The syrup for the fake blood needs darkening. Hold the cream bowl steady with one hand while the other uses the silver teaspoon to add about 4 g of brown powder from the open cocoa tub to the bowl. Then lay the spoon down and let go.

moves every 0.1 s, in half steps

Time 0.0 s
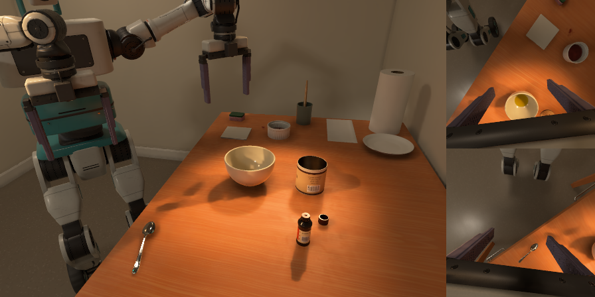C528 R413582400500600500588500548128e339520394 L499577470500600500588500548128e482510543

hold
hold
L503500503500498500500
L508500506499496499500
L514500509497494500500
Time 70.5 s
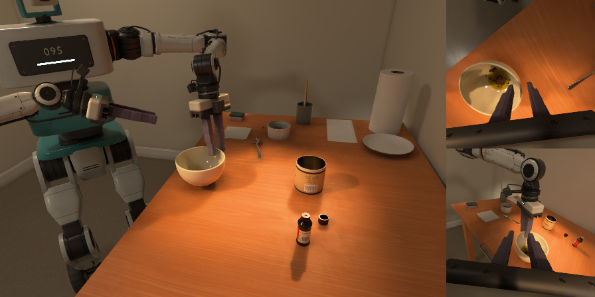C528 R446582446588538528535488407033e321562390 L489615450508598483566507575033e489545536

hold
L499500501500500500467
hold
L500500500
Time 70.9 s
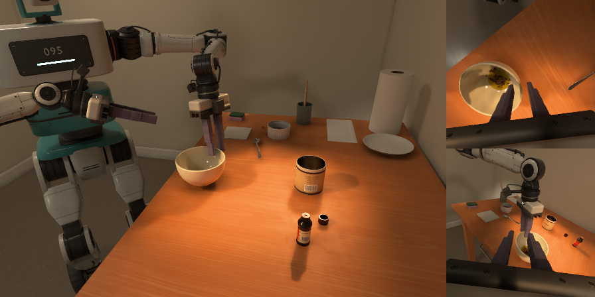C528 R446582446588538528535488407033e321562390 L489615450508598483566507575021e489545536

hold
hold
hold
L507502502
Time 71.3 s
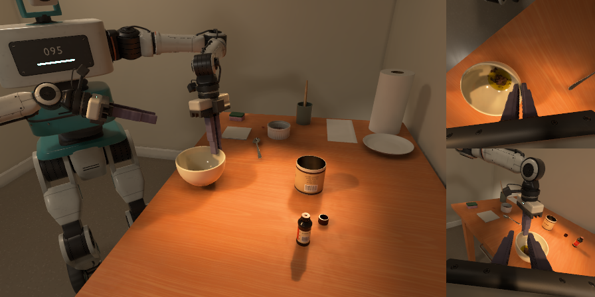C528 R446582446588538528535488407033e321562390 L489615450507598483566508575007e489545536

L514500500
L523500500
L530500499
L540500498
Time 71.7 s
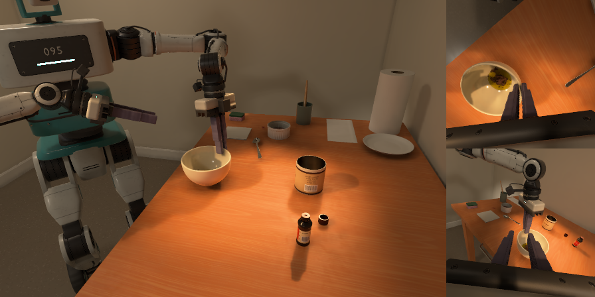C528 R446582446588538528535488407033e321562390 L494615450507598483566508575007e489545536

L550498497
L558500497
L562500498
L562502498
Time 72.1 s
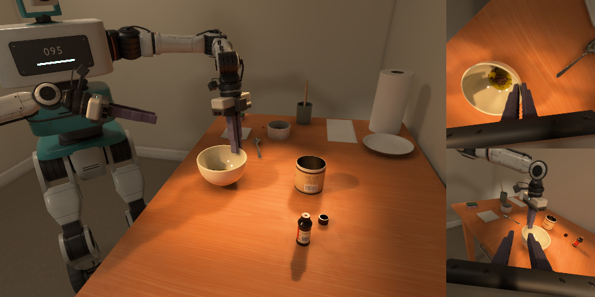C528 R446582446588538528535488407033e321562390 L506615449506598483566509575007e490545535

L564502497
L562502495
L558502497
L551502498
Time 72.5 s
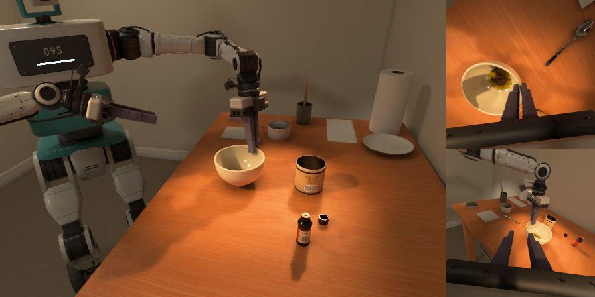C528 R446582446588538528535488407033e321562390 L519615448506598483566509575007e490546531

L544504499
L533504499
L523504500
L514504500501498496527
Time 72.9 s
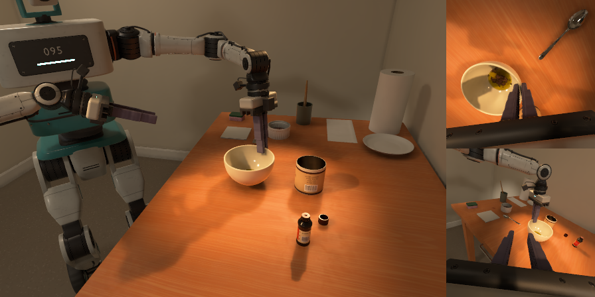C528 R446582446588538528535488407033e321562390 L525615448506598482566509575007e490547529

L508504500
hold
hold
hold
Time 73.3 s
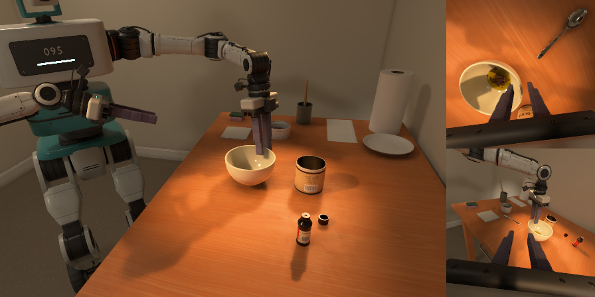C528 R446582446588538528535488407033e321562390 L526615448508598483566508575034e490547528

hold
hold
hold
hold
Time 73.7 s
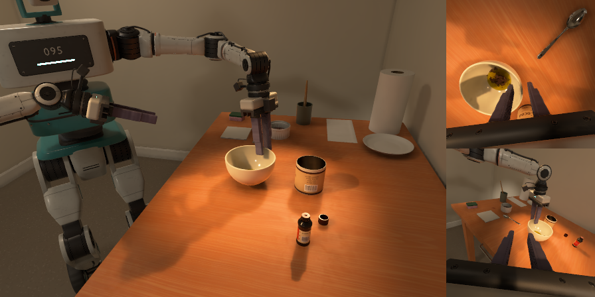C528 R446582446588538528535488407033e321562390 L526615448508598483566507575034e490547528

L500484500
L499466501
L498450507
L498442516
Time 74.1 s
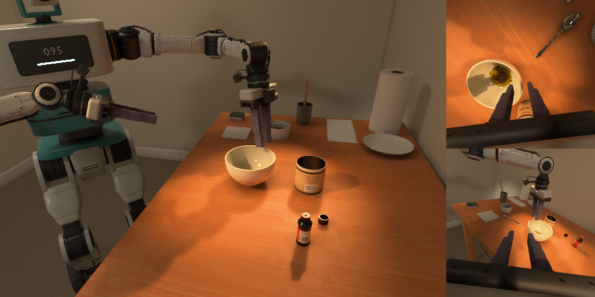C528 R446582446588538528535488407033e321562390 L526607449508598483566507575034e490545529

L499438534
L498436552
L499436562
L498440564
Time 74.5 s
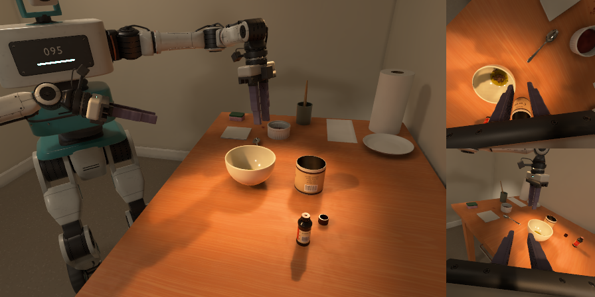C528 R446582446588538528535488407033e321562390 L525593461509598483566508575034e489541538

L498452552
L498464538
L500482520
hold
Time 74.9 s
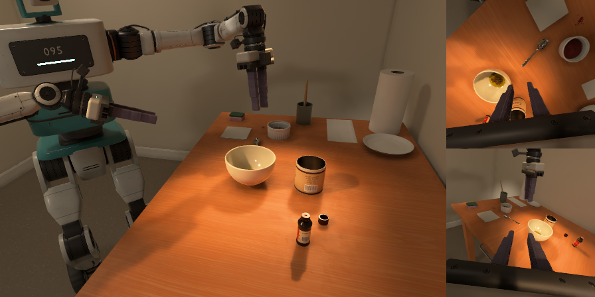C528 R446582446588538528535488407033e321562390 L525587468508598483566508575034e488539544

hold
hold
hold
hold
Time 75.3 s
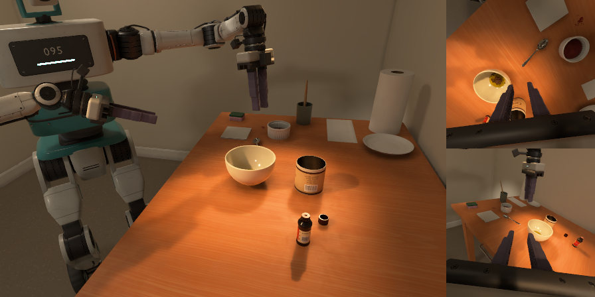C528 R446582446588538528535488407033e321562390 L525587467508598483566508575034e488539544

hold
hold
hold
hold
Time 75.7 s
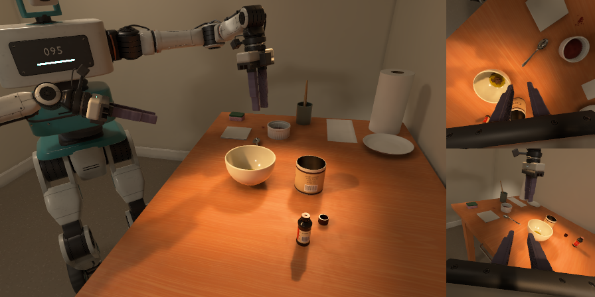C528 R446582446588538528535488407033e321562390 L525587467508598483565508575034e488539544

hold
hold
hold
hold
